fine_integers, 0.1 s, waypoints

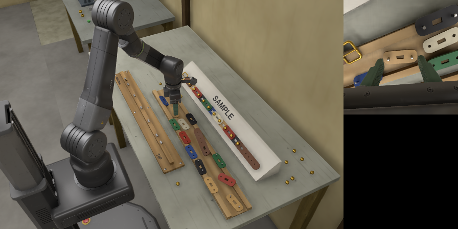R 481 178 41, 0 0 -100, -31 -95 0, 64. Base. Camera 83 -791 1020, 26 67 -70, 91 -41 -5
48056,17840,4150,31025,-4910,10,6358,0,0,0

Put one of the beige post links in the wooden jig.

48056,17840,2950,31035,-4813,-21,6358,-23,-32,0
